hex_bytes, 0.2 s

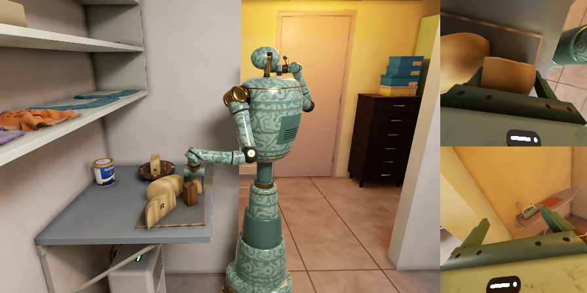R 341 75 2061, -94 7 34, 34 18 92, 110. L -152 656 1358, -6 94 34, 100 5 4, 82. Base. Camera 718, 0 31 95, 100 1 0

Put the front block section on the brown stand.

8008008008008008000009457BF6FE83981275C59D800800800
